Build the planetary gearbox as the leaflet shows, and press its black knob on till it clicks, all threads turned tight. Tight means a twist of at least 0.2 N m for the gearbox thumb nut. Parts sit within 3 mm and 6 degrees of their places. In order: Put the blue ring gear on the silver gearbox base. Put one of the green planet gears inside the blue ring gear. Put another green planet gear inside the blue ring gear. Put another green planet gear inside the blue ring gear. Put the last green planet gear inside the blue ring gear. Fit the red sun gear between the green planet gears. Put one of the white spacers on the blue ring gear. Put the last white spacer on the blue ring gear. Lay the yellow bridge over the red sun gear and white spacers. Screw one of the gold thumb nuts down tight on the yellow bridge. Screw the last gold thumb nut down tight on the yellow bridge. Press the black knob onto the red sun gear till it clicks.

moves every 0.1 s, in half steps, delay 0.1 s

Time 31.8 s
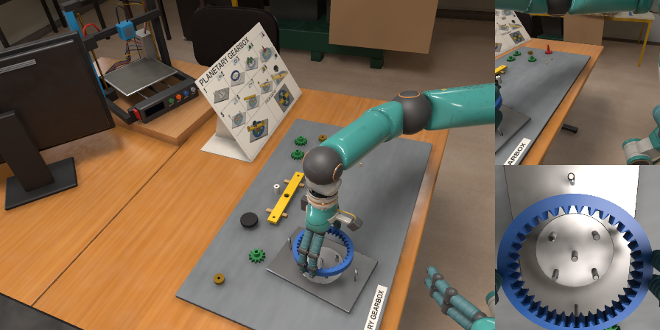C541 R517688394500600500443500418125t500425646i512568646m488568646e571641444 L573655345514527595599505484126t500575645i512426647m488426647e611695269

R499516502502500499500
R497534505504500499500
R497546505
R497548503502500499500
R498538501
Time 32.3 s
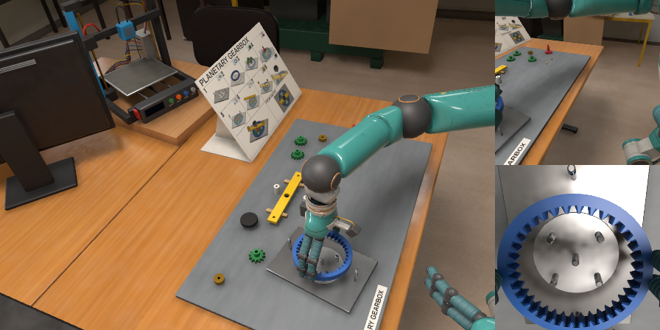C541 R516696395500600502443502418125t500425646i512568646m488568646e572645443 L573655344514527595599505484126t500575645i512426647m488426647e611695269

R499526498
R500516500
R501514502
hold
R500502500
